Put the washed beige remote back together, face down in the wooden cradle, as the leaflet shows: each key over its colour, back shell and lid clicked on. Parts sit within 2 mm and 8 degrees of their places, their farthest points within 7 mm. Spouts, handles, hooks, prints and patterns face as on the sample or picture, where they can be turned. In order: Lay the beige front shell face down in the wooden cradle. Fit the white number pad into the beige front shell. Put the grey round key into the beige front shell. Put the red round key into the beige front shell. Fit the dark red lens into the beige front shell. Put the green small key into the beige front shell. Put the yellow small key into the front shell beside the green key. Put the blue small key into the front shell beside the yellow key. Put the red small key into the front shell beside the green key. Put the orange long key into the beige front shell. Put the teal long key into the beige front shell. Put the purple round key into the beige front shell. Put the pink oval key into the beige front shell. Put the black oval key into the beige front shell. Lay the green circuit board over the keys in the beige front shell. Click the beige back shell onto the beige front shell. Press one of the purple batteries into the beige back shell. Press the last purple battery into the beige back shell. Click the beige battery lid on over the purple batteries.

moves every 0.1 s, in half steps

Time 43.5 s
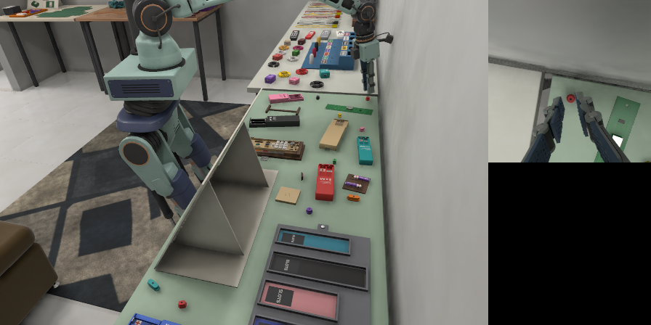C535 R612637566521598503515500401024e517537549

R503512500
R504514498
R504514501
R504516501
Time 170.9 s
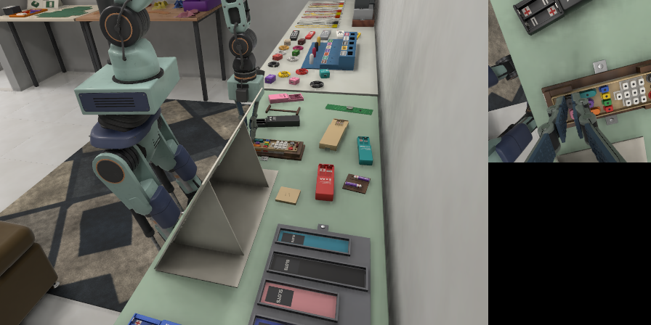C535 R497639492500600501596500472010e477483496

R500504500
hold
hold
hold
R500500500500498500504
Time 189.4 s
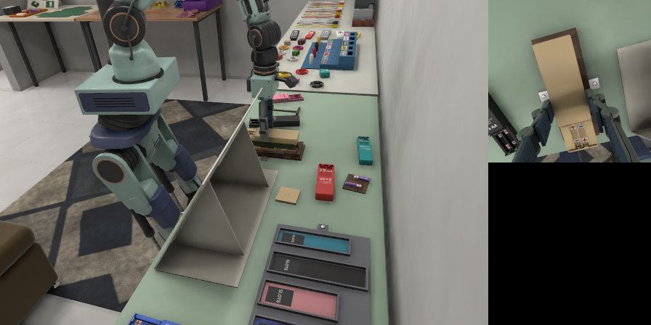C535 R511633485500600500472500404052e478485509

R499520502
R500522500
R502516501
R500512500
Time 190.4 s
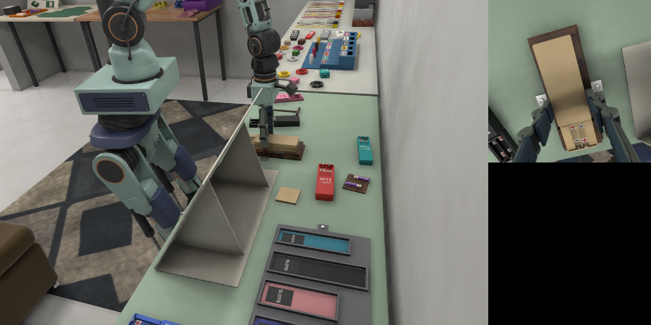C535 R511638485500600500472500404052e482488507

R500516500
R500520500
R499524502
R499528502
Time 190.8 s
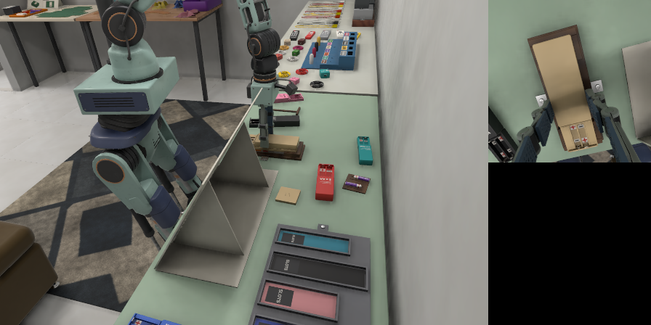C535 R511638485500600500472500404052e482488507

R499530502
R500530500
R500532500
hold
hold
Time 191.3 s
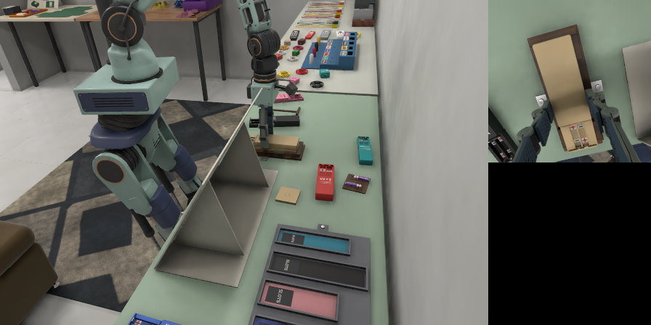C535 R511638485500600500472500404052e483489507

R500522500
R499512502
R500506500
R500500500
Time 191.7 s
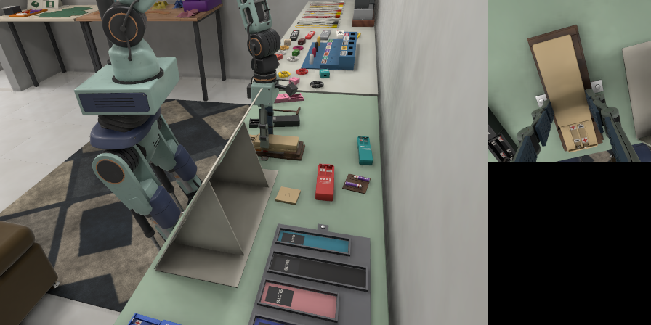C535 R511638485500600500472500404052e482488507

hold
hold
R500500500500500500510
R500500500500500500507
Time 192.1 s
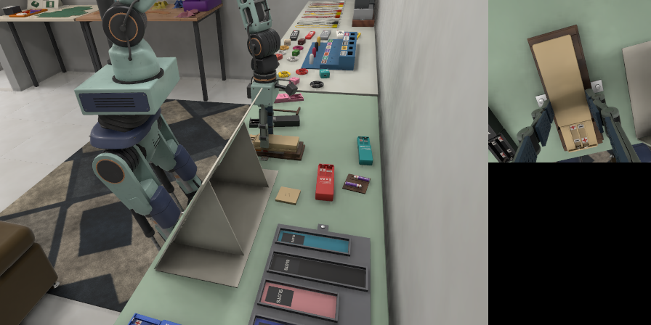C535 R511638485500600500472500404055e482488507

hold
hold
hold
hold
R500492500
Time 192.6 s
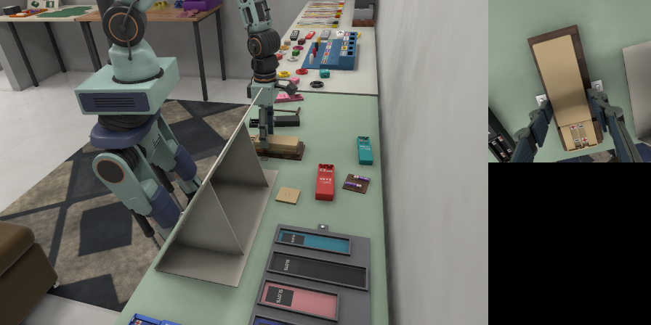C535 R511638485500600500472500404060e482488507

R500482500
R500472500
R501466498
R512468489
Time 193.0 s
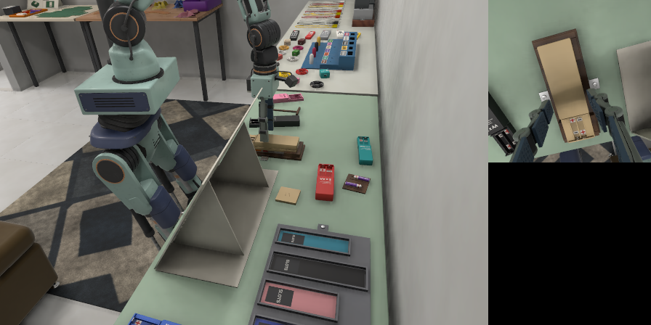C535 R511632484500600500472500404060e478485509

R526476480500502500500
R549486463500504500500
R566496446502506501500
R578500430502506501500e546542481
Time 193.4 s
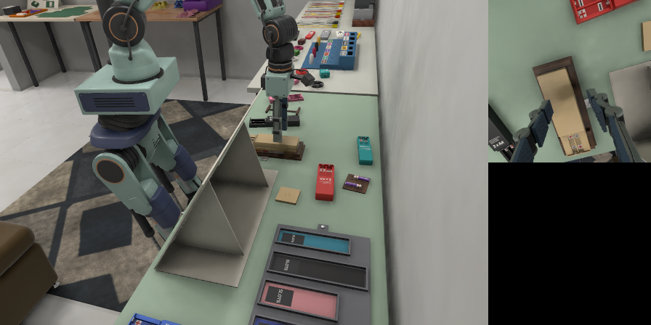C535 R523629475499600501469501405060e481487507

R584500419500506500500e549548477
R587500416498506499500e549552466
R585502415498508499500
R586502413500508497500
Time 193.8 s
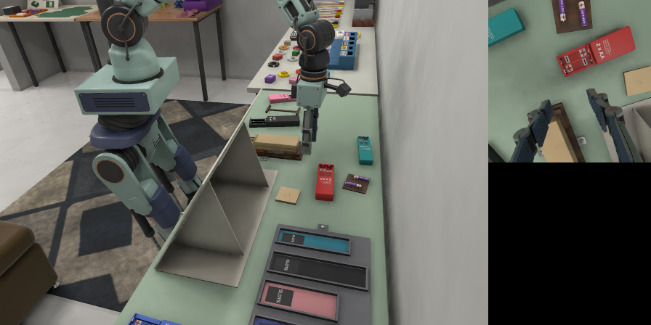C535 R542629457499600501464500407060e491499500

R585502415500508497500
R584502416500506497500
R581508419500506497500
R569516433498506499500
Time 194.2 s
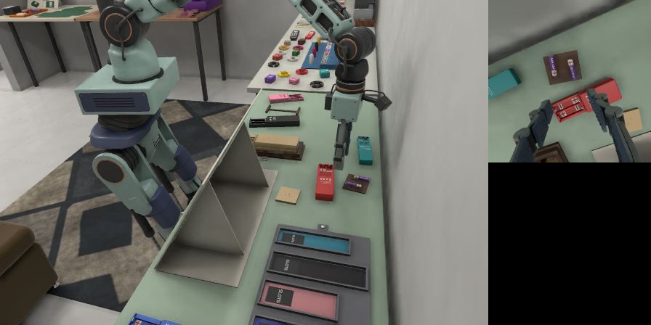C535 R559630439499600501459501409060e500514488

R553524448498504499500
R532526470500502497500
R516526485
R508522497
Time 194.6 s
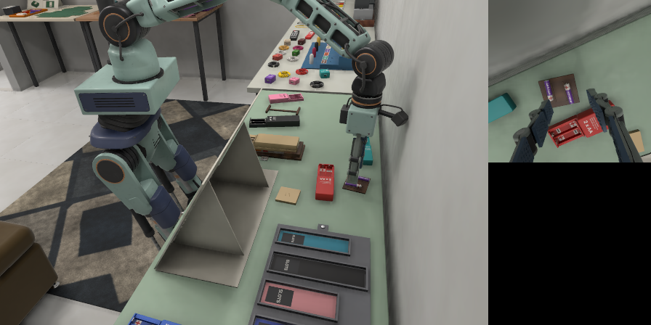C535 R565636433499600501458501409060e503526480

R504516501
R500508500
hold
hold
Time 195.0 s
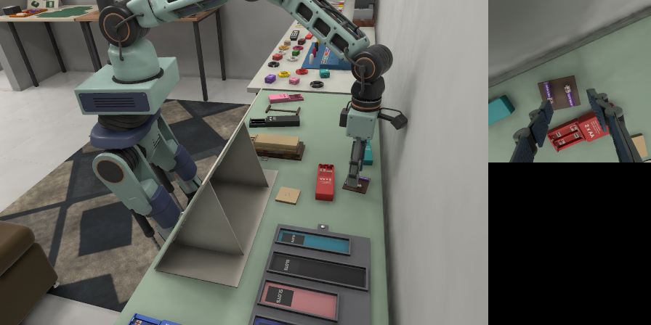C535 R565637433500600501458501409060e503527480

hold
R500512500500500500460
R500522500500500500460
R500528500500500500460
R500524500
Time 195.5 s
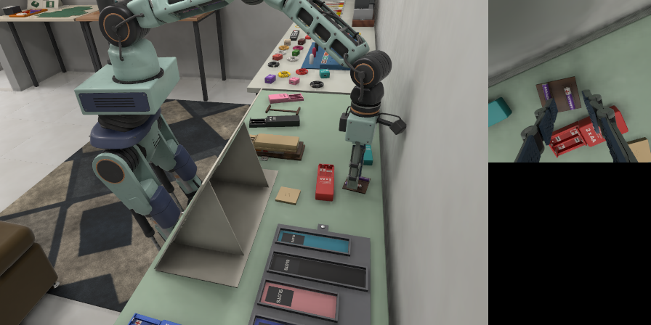C535 R565641433500600501458501409038e504530479

R500520500
R500514500
hold
hold
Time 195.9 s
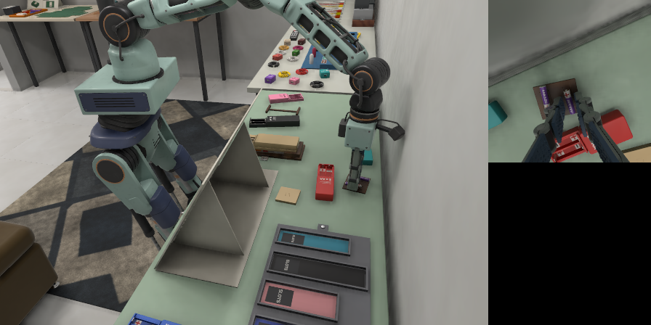C535 R565644433500600501458501409019e504532479

hold
hold
R500500500500500500489
hold
hold
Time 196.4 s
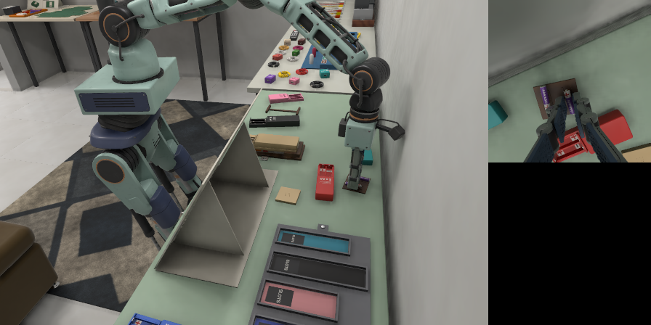C535 R565644433500600501458501409009e504532479

hold
R500500500500500500497
hold
hold
